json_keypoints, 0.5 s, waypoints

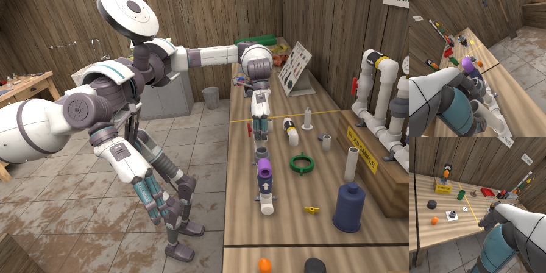R 439 -569 338, 1 1 -100, 85 -52 1, 119, tips 21 -14 152, 30 130 154, 6 130 155. L 619 -63 219, -2 0 -100, -30 95 1, 29, tips 22 -32 153, 34 -82 154, 9 -80 154. Base. Camera 802 -898 757, -39 76 -52, 92 35 -18
{"right": {"points": [438.0, -569.3, 457.6, 379.9, -532.3, 337.2, 498.4, -604.9, 338.0], "thumb": [21.3, -13.6, 151.9], "index": [29.9, 129.6, 153.6], "middle": [5.8, 130.3, 154.5]}, "left": {"points": [621.2, -63.7, 338.8, 612.1, -39.9, 219.0, 626.7, -86.3, 218.6], "thumb": [21.5, -31.7, 152.9], "index": [33.7, -81.5, 154.2], "middle": [9.0, -80.1, 154.4]}, "base": [0.0, 0.0, 0.000]}

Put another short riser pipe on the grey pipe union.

{"right": {"points": [437.8, -569.2, 457.7, 379.8, -532.3, 337.3, 498.3, -604.8, 338.1], "thumb": [21.2, -13.5, 151.9], "index": [30.0, 129.5, 153.6], "middle": [5.7, 130.2, 154.5]}, "left": {"points": [640.2, -48.3, 386.8, 625.1, -12.9, 267.1, 651.9, -83.1, 266.6], "thumb": [21.5, -20.3, 152.6], "index": [33.7, -95.1, 154.2], "middle": [9.0, -95.9, 154.3]}}
